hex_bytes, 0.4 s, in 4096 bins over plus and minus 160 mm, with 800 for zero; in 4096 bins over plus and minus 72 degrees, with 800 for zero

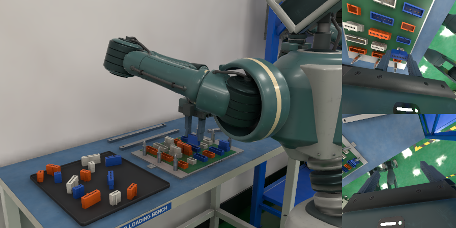R 476 212 1256, 1 100 0, 90 0 43, 110. L 82 381 1026, -1 100 0, 71 0 -70, 43. Base. Camera 483, 0 29 96, 100 -1 0

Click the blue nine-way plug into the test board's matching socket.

8008008008008008000008FC87694180480583AB28800800800
